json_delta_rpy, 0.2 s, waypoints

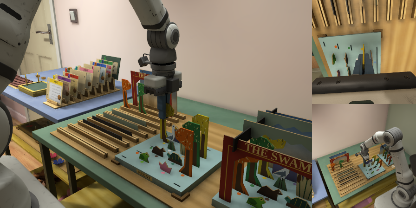R 551 76 116, 0 0 -100, 100 3 0, 3. Base. Camera 21 -421 411, 67 66 -34, 70 -71 -1

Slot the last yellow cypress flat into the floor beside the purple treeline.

{"arm": {"position": {"x": 0.1, "y": 0.0, "z": -5.3}, "rotation": {"roll": 0.0, "pitch": -0.1, "yaw": 0.0}, "grip": 0.00}}
